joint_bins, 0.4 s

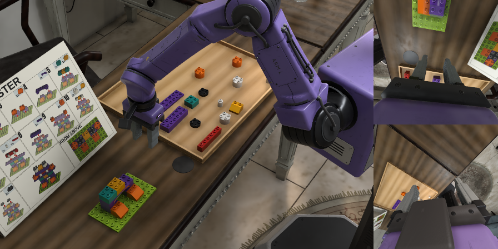R joints 135 30 46 60 91 118 -172, 594 -303 301, 0 0 -100, -52 -85 0, 94. L joints 155 9 -25 112 17 -48 -96, 429 422 95, 0 0 -100, 98 20 1, 41. Torso joints 640. Camera -311 977 1069, 51 -49 -71, -69 -73 0

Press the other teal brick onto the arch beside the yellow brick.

128 128 128 128 128 128 128 255 115 95 172 122 146 130 159 112 128
